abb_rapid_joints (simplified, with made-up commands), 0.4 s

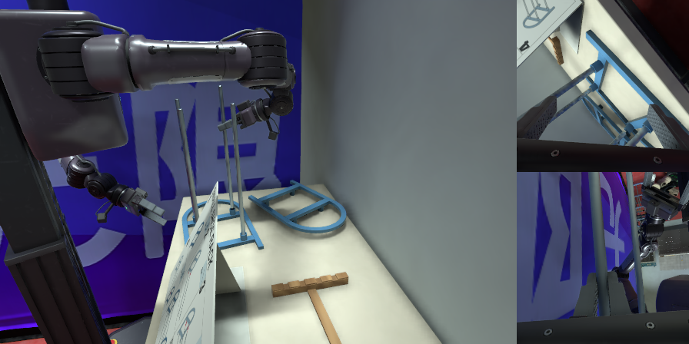R joints 89 23 -101 73 -61 69 19, 433 34 345, -65 66 -38, -72 -70 0, 11. L joints -40 47 -55 119 25 2 54, 185 26 100, 62 -61 -49, 13 69 -71, 110. Torso joints 803. Base. Camera 47 -797 579, 48 78 -40, 84 -54 -5
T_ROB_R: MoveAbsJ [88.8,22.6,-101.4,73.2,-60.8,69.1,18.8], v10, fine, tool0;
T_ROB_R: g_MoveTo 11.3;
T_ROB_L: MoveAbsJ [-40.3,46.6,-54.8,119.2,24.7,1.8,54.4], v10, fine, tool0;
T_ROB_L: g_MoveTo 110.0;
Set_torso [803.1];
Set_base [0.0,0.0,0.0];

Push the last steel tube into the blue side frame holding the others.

T_ROB_R: MoveAbsJ [87.6,21.3,-103.3,70.9,-59.9,69.9,17.4], v50, fine, tool0;
T_ROB_R: g_MoveTo 0.2;
Set_base [0.1,-0.1,0.0];
